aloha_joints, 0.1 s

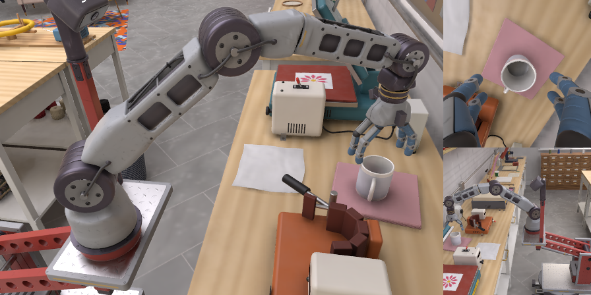R joints -20 46 61 0 73 0, 961 242 151, 1 0 -100, 94 34 1, 113, tips 19 -66 147, 18 63 147, -18 64 147, -18 -64 147. Torso joints 367. Base. Camera 733 -533 693, -19 80 -58, 98 19 -6
[-0.351, 0.802, 1.063, -0.005, 1.266, 0.004, 0.90, 0.019, -0.066, 0.147, 0.018, 0.063, 0.147, -0.018, 0.064, 0.147, -0.018, -0.064, 0.147, 0.367, 0.000, 0.000, 0.000]

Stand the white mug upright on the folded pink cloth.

[-0.352, 0.708, 1.141, -0.005, 1.283, 0.005, 0.92, 0.019, -0.066, 0.146, 0.018, 0.066, 0.147, -0.018, 0.066, 0.147, -0.018, -0.066, 0.146, 0.367, 0.000, 0.000, 0.000]
